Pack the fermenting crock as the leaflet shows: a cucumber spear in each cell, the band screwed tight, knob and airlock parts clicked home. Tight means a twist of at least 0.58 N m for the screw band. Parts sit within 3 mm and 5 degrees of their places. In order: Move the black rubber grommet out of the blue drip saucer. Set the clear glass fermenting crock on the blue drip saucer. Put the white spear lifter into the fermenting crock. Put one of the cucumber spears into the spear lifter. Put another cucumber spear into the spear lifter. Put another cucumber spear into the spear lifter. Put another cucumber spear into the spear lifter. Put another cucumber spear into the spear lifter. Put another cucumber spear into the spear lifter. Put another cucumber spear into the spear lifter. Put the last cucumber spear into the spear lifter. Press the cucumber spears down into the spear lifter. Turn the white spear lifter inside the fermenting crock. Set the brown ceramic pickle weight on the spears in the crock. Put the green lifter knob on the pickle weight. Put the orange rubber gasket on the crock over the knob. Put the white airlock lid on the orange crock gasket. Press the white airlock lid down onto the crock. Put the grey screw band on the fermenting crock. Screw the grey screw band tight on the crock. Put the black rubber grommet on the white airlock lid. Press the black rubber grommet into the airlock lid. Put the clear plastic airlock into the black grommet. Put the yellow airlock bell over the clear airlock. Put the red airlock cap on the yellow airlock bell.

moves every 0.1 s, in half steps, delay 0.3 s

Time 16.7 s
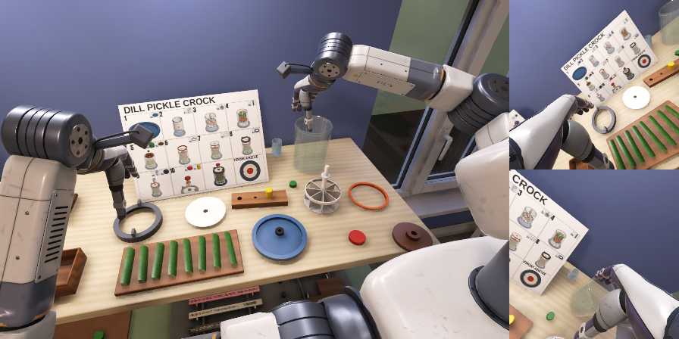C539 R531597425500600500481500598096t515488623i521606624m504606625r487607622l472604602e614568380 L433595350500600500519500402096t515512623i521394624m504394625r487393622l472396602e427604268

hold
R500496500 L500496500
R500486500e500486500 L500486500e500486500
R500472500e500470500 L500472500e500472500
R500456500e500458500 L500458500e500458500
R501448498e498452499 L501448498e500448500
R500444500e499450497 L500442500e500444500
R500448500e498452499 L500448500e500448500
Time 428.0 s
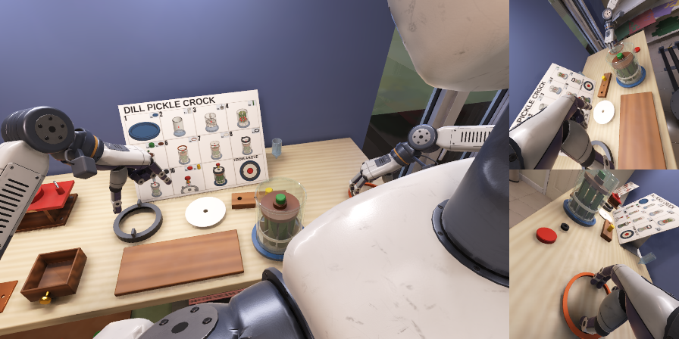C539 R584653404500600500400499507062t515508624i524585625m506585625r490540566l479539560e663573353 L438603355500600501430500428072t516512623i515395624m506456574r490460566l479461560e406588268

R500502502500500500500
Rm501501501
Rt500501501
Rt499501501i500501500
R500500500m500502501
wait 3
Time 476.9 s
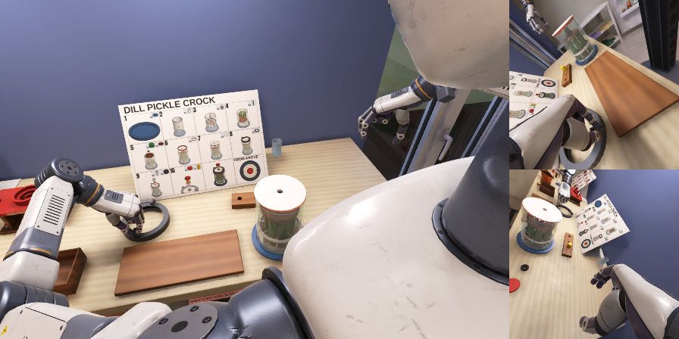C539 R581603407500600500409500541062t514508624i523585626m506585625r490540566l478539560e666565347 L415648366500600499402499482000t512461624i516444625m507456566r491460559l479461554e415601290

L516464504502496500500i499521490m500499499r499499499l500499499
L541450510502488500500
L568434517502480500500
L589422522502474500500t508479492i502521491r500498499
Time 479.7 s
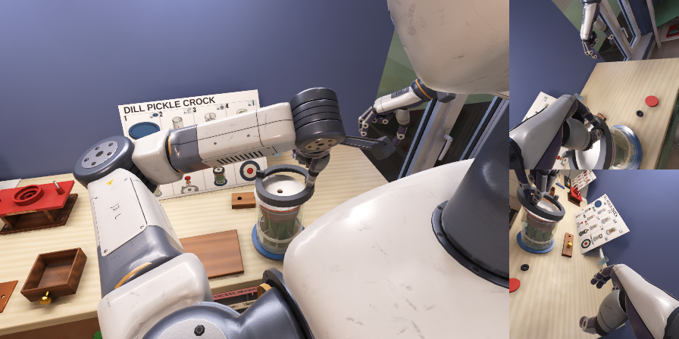C539 R581603407500600500409500541062t514508624i523585626m506585625r490540566l478539560e666566348 L526599361489599503466499406000t516461624i517444625m507455563r490457556l478459551e443572335

L496504501504500501500
L489508502505500503500
L488512499505500503500
L489508502505500503500
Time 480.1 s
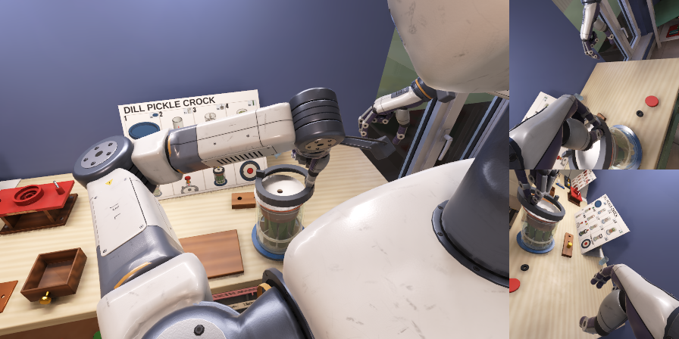C539 R581603407500600500409500541062t514508624i523585626m506585625r490540566l478539560e666565348 L527599361489599503466499406000t516461624i517444625m507455563r490457556l478459551e442572335

L494506501
hold
L500500500502500500500
hold
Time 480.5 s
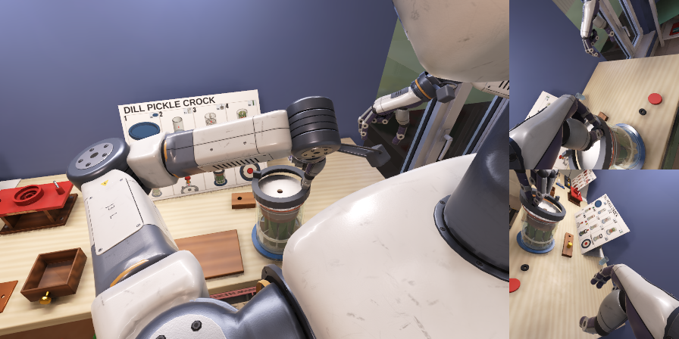C539 R581603407500600500409500541062t514508624i523585626m506585625r490540566l478539560e666565347 L524601361487599506467502406000t516461624i517444625m507455563r490457556l478459551e441573334

hold
hold
L500502498
L500504498
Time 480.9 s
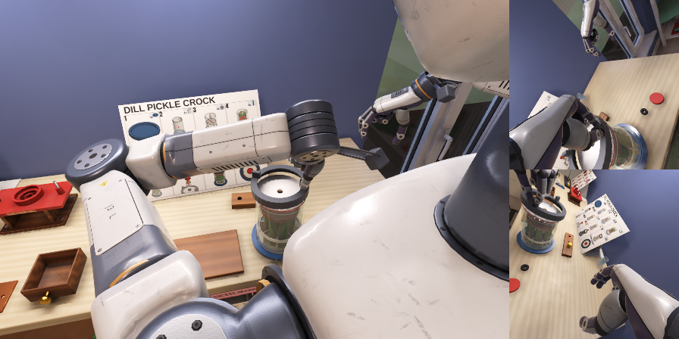C539 R581603407500600500409500541062t514508624i523585626m506585625r490540566l478539560e666565347 L524601361487599508467503406000t516461624i517444625m507455563r490457556l478459551e441573334

L502506499t503479492
L502508499
L502508499500500502500
L502506499
L502506499501500502500
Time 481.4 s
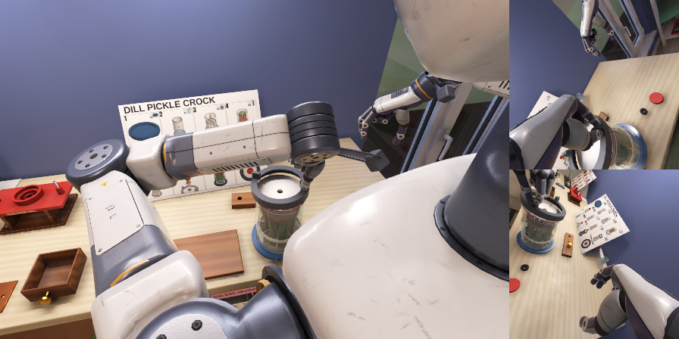C539 R581603407500600500409500541062t514508624i523585626m506585625r490540566l478539560e666565347 L524602361487599508467503406000t516461624i517444625m507455563r490457556l478459551e441573334

L503506497503500505500
L505510497502500507500e506488508
L505510497502500507500e506478508
L502510499e505476503
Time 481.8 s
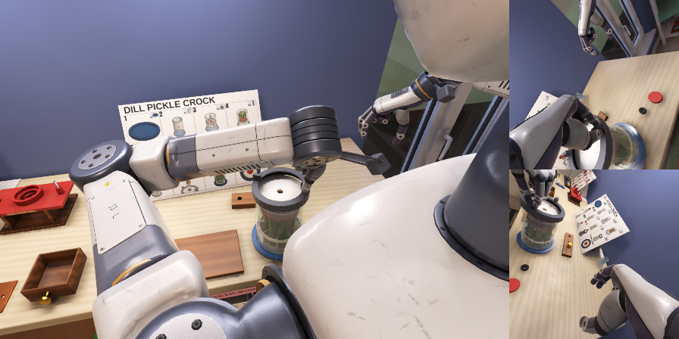C539 R581603407500600500409500541062t514508624i523585626m506585625r490540566l478539560e666565347 L525603361486599508466503406000t516461624i517444625m507455563r490457556l478459551e441573334

L500506498e502480500
L500504500e496488499
L500504500
L500502500
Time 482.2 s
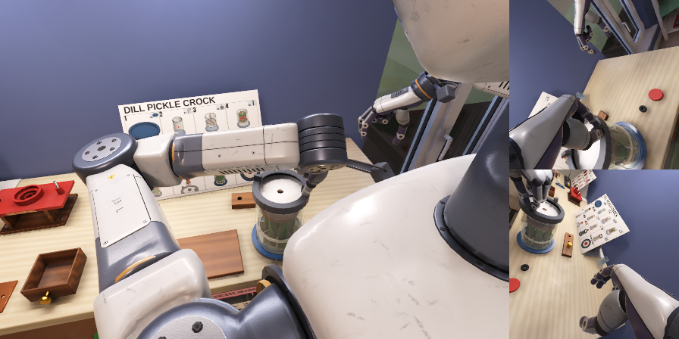C539 R581603407500600500409500541062t514508624i523585626m506585625r490540566l478539560e666564347 L525605360482598509466503406000t516461624i517444625m507455563r490457556l478459551e443570335

hold
hold
Lt503484494i502516493
Lt501495498i500506498
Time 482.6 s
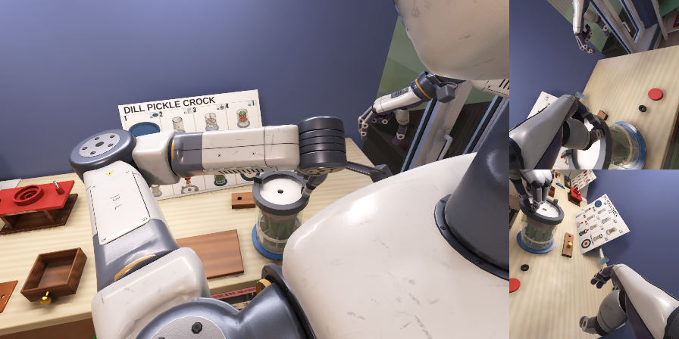C539 R581603407500600500409500541062t514508624i523585626m506585625r490540566l478539560e666564347 L525606360482598509466503406000t516461624i517444625m507455563r490457556l478459551e442569335

Lt500501500i500499500
Lt500503500i500497500
Lt500505500i500495500
Lt500519499i499483499m500501505r500502504l500500503
Lt499530499i498473499m500501506r500501503l500501503
Lt499529500i498474500m500500506r500502507l501502506
Lt499518500m500500506r500501504
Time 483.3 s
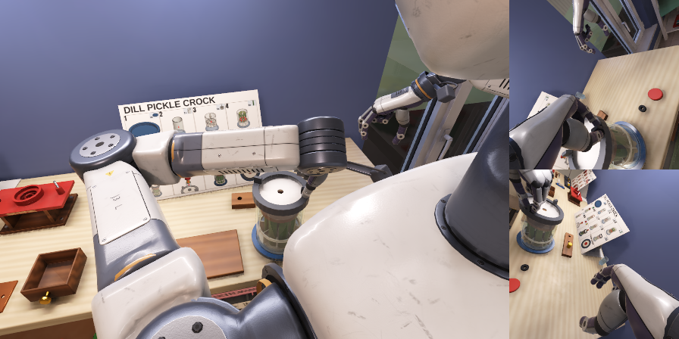C539 R581603407500600500409500541062t514508624i523585626m506585625r490540566l478539560e666564347 L525606360482598509466503406001t516464625i518440626m507455563r490457556l478459551e442569335

Lt500507500i499494500m500500505r500500504l500500503
Lm500501504r500500502l500500502
Lr500500502l500500502
Lr500500502
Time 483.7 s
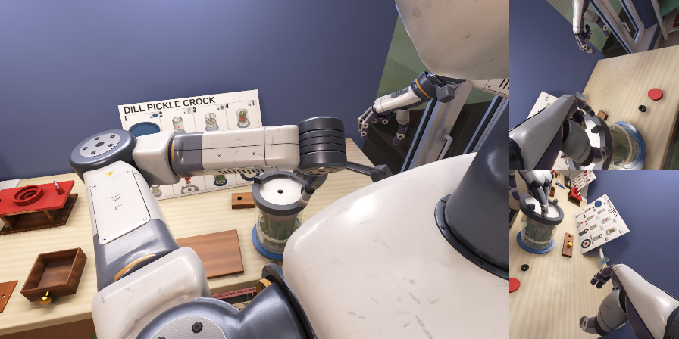C539 R581603407500600500409500541062t514508624i523585626m506585625r490540566l478539560e666564347 L525606360482598509466503406046t515494625i515412626m507456570r490459562l479461557e442569335

Lr500500502
Lr500501501
Lr500501501
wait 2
L485502470490500481500
L470502439482500465500
L460502428483500469500
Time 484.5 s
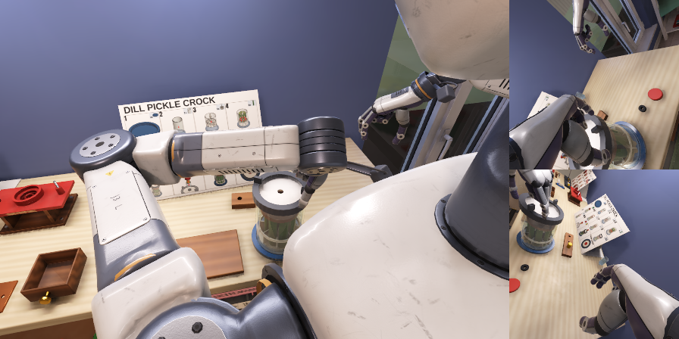C539 R581603407500600500409500541062t514508624i523585626m506585625r490540566l478539560e666564347 L525606360482598509466503406048t515496624i515411625m507457574r490460566l478461559e442569335

L463500440
L468502455497500497500i500503500
L479500476
L488500491i500504500
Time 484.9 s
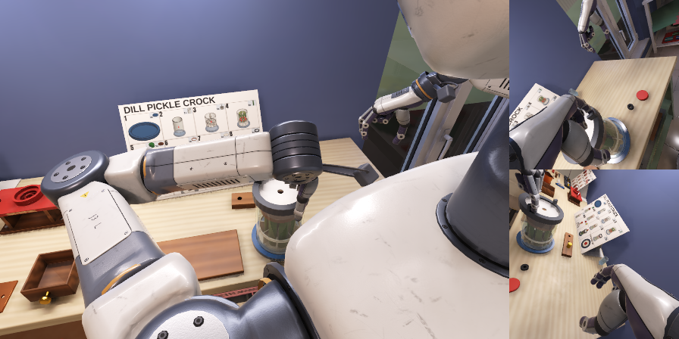C539 R581603407500600500409500541062t514508624i523585626m506585625r490540566l478539560e666564347 L521606351498600501467501406049t515496624i515408625m507457574r490460566l478461559e432575327

hold
Li500505501
L500500498i499504501
Li499505501
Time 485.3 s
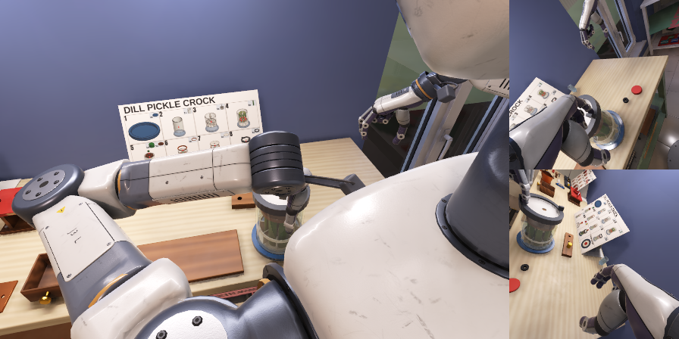C539 R581603407500600500409500541062t514508624i523585626m506585625r490540566l478539560e666564347 L517606345500600500466500406049t515496624i515408625m507457574r490460566l478461559e427576322

hold
L496500501500514500500
L489500503500540500500i500504500
L478500507500562500500
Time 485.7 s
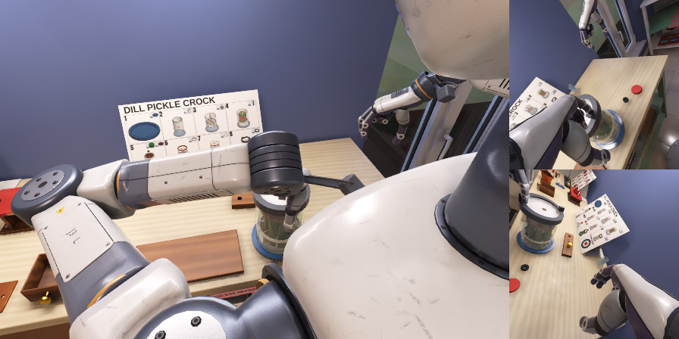C539 R581603407500600500409500541062t514508624i523585626m506585625r490540566l478539560e666564347 L517606345500600500466500406048t515496624i515410626m507457574r490460566l478461559e427576322

L469500509500576498500
L465500510500580498500
L460500511500580498500
L454500511500572498500i501502500
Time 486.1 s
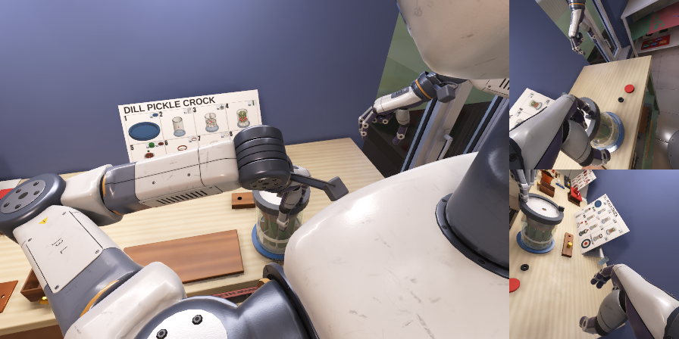C539 R581603407500600500409500541062t514508624i523585626m506585625r490540566l478539560e666564347 L515606346499600500446499416047t515496624i514412626m507457574r490460566l478461559e421577315

L448500512500560498500
L444500511500542500500
L442500510500522500500
L445500515
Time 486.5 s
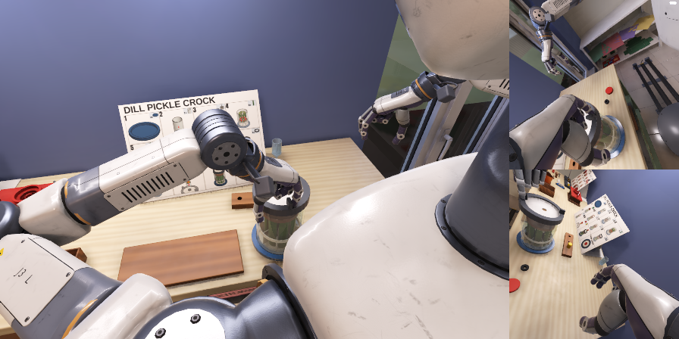C539 R581603407500600500409500541062t514508624i523585626m506585625r490540566l478539560e666564347 L508607347500600500411500455047t515496624i515412626m507457574r490460566l478461559e414578303

L447500524i499502500
L455500534
L461500540
L472502547i499503500
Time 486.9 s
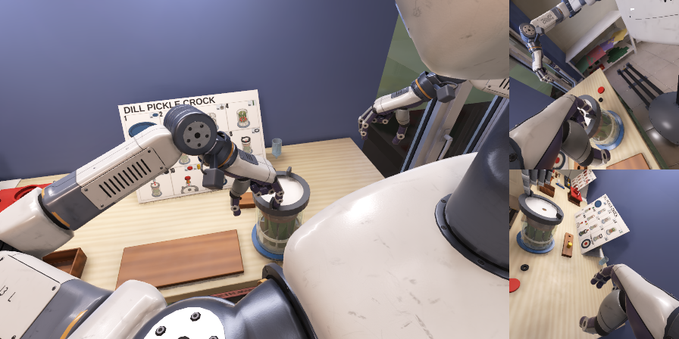C539 R581603407500600500409500541062t514508624i523585626m506585625r490540566l478539560e666564347 L497607350500600501404500473048t515496624i516411625m507457574r490460566l478461559e411579297

L481502553e510494525
L491500555
L501500556
L513500555500500500500
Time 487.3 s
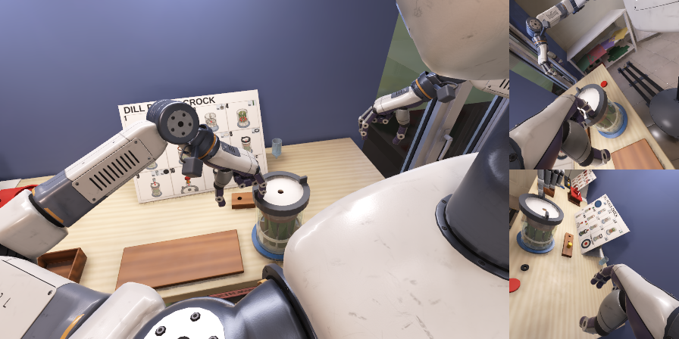C539 R581603407500600500409500541062t514508624i523585626m506585625r490540566l478539560e666564347 L489607357500600500404500473048t515496624i515410625m507457574r490460566l478461559e411579297

L524502551i499499500
L532502545
L540500539i499497500
L546500530i499497500
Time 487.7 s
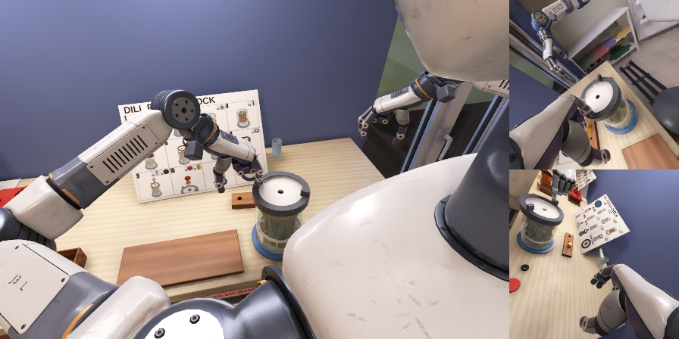C539 R581603407500600500409500541062t514508624i523585626m506585625r490540566l478539560e666564347 L489607368500600500404500473046t515496624i515414625m507457574r490460566l478461559e414579304

L553500519i499496500
L556502508i499496499
L556502497i499495499
L555502487e516494520
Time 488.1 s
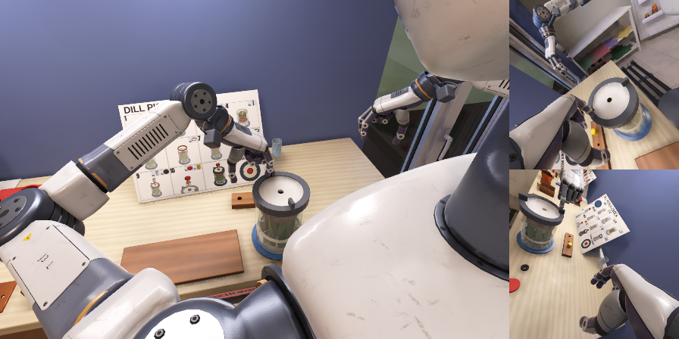C539 R581603407500600500409500541062t514508624i523585626m506585625r490540566l478539560e666564347 L496607375500600500404500473046t515496624i515414626m507457574r490460566l478461559e420579313

L551500477i500495500
L545500468
L539500458i501497500
L528502451
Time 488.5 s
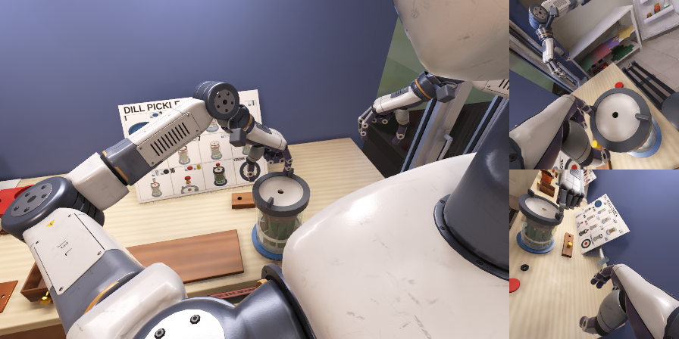C539 R581603407500600500409500541062t514508624i523585626m506585625r490540566l478539560e666564347 L507607376500600500404500473047t515496624i514412625m507457574r490460566l478461559e425579319

L519502447i502498500
L509500447
L499500444
L489500446
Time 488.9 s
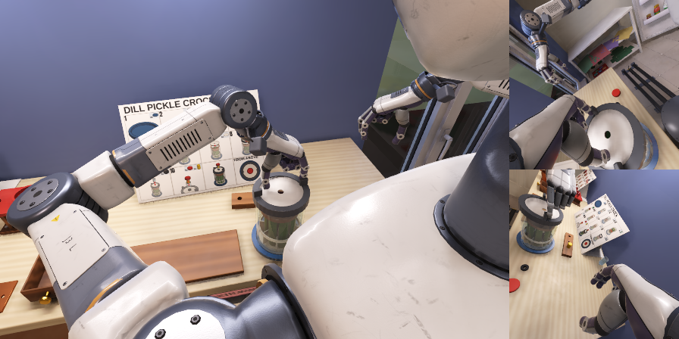C539 R581603407500600500409500541062t514508624i523585626m506585625r490540566l478539560e666564347 L515607368500600500404500473048t515496624i514410625m507457574r490460566l478461559e425578320

L478502447
L468502455i502501500
L460500461
L452500470i502503500
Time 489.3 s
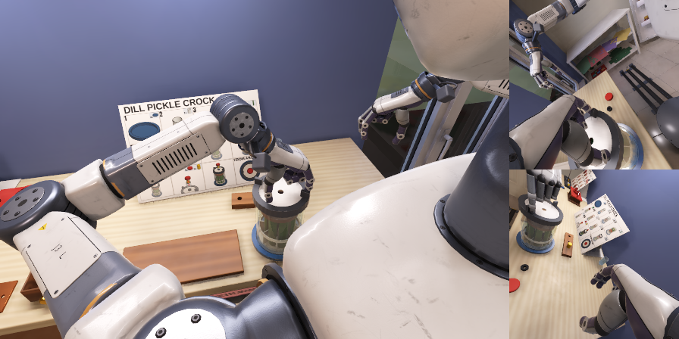C539 R581603407500600500409500541062t514508624i523585626m506585625r490540566l478539560e666564347 L515607358500600501404500472049t515496624i515408625m507457574r490460566l478461559e422579315

L447500481i501504500e468492447
L445502491
L444500503i500505500
L447500514
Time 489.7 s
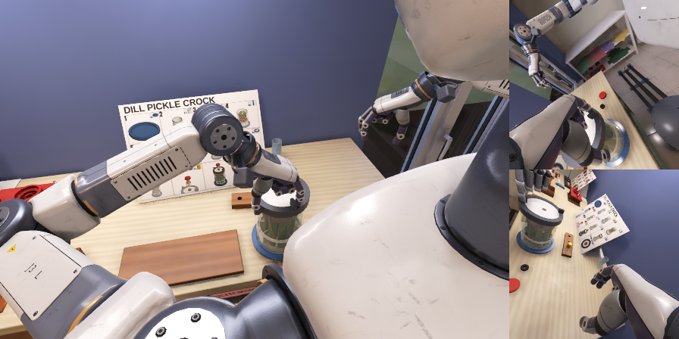C539 R581603407500600500409500541062t514508624i523585626m506585625r490540566l478539560e666564347 L508608350500600501404500472049t515496624i516407625m507457574r490460566l478461559e415579306

L449500523i500506500
L455502532
L461500540i499505501
L471500542i499505501
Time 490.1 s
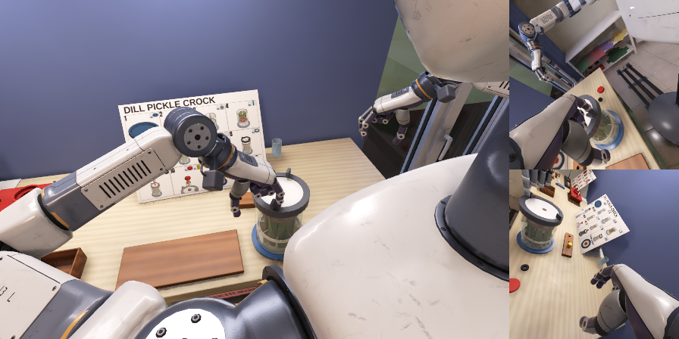C539 R581603407500600500409500541062t514508624i523585626m506585625r490540566l478539560e666565347 L497608350500600500404500473049t515496624i516409625m507457574r490460566l478461559e411578297

L480500538
L489502528
Li499503500
L499500504i498502500
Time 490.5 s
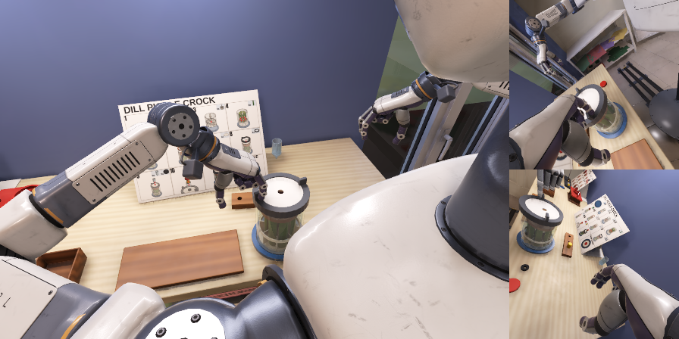C539 R581603407500600500409500541062t514508624i523585626m506585625r490540566l478539560e666565347 L489608357500600500404500473048t515496624i516411625m507457574r490460566l478461559e410579296

Li498501500
hold
L500498502t500505500i499494500
L500486502t500515499i499485499
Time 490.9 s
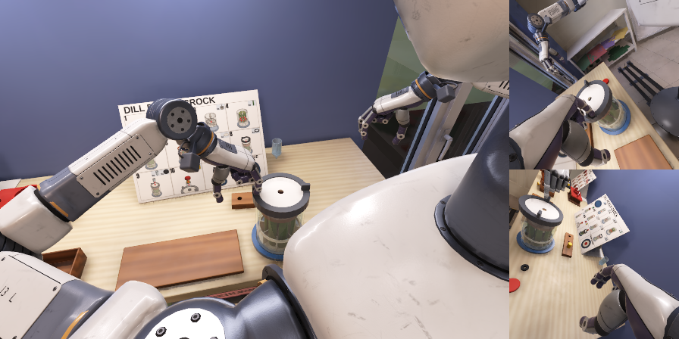C539 R581603407500600500409500541062t514508624i523585626m506585625r490540566l478539560e666565347 L488608360500600500404500473046t515496624i516413626m507457574r490460566l478461559e411579298

L507474504i500482498
L541470510i500482495
L576476517e528482561
L600488520i501498500
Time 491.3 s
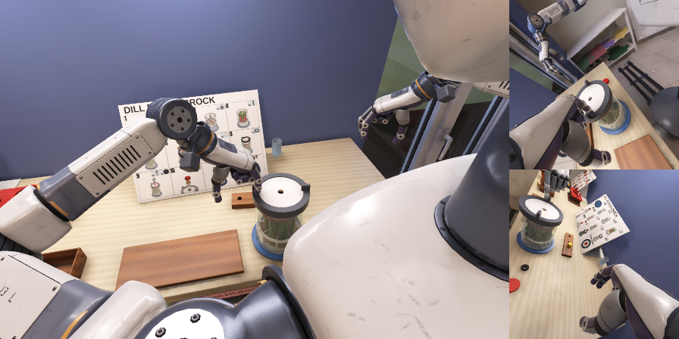C539 R581603407500600500409500541062t514508624i523585626m506585625r490540566l478539560e666565347 L488606360500600500404500473060t515506624i515405626m507457574r490460566l478461559e411578299

L603496523500498500500i501503502
L580502518500498500500
L549504510i500503501
L522512503
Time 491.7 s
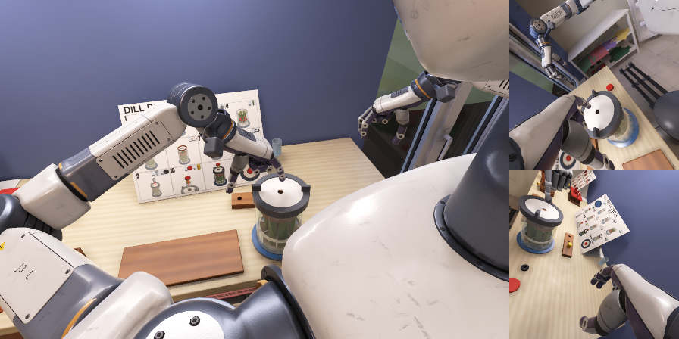C539 R581603407500600500409500541062t514508624i523585626m506585625r490540566l478539560e666564347 L500602363500600500404500473072t515511623i515391622m507457574r490460566l478461559e416576308

L506520499
L500526498
L498524500
L500518500
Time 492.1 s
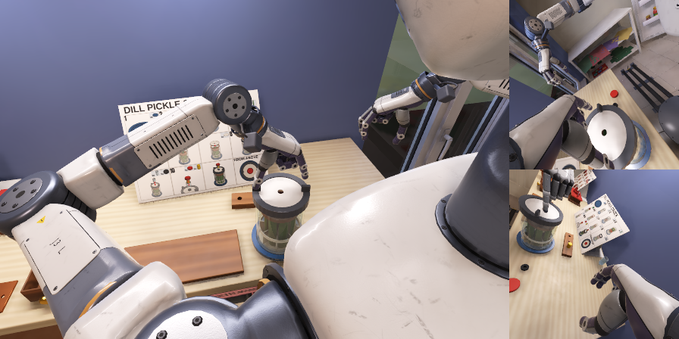C539 R581603407500600500409500541062t514508624i523585626m506585625r490540566l478539560e666564347 L512604366500600500404500472070t515511623i515396624m507457574r490460566l478461559e423576317

L500510500
L500506500
L500502500
hold
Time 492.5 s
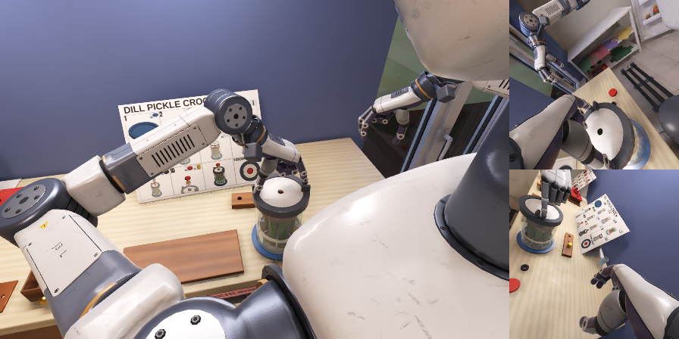C539 R581603407500600500409500541062t514508624i523585626m506585625r490540566l478539560e666564347 L512608365500600500404500472070t515511623i515396624m507457574r490460566l478461559e423579316

hold
L500500500
L500506500500508500500
L500512500500516500500
L500514500500528500500
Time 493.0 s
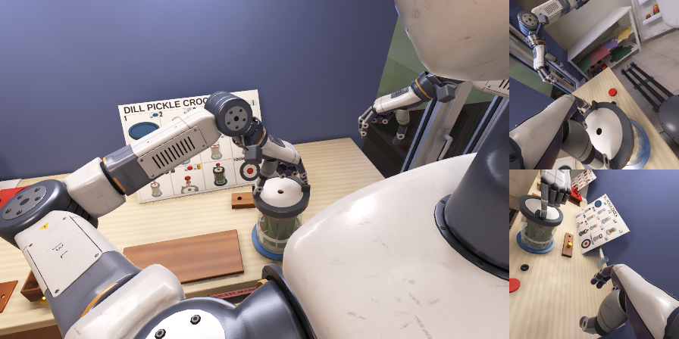C539 R581603407500600500409500541062t514508624i523585626m506585625r490540566l478539560e666564347 L512609365500600500404500472070t515511623i515396624m507457574r490460566l478461559e423579316

L500518500500536500500
L498522501500540500500t499499500
L498528501498540501500
L498530501498538501500t498498501
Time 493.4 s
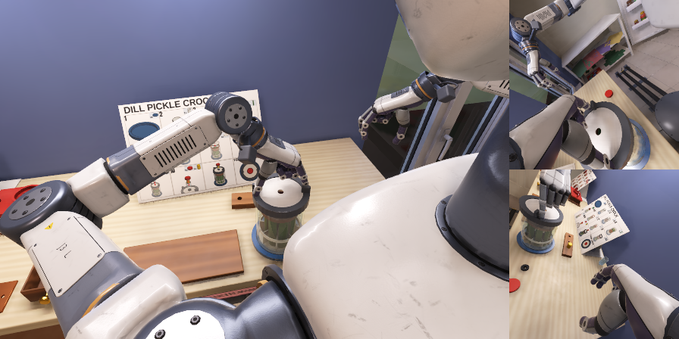C539 R581603407500600500409500541062t514508624i523585626m506585625r490540566l478539560e666564347 L512609365500600501401500485071t516512623i514396624m507457574r490460566l478461559e424580317

L498532501498534501500i502500500
L500532502498530501500t498497501
L499532504497524503500
L499532504497522503500t499496501
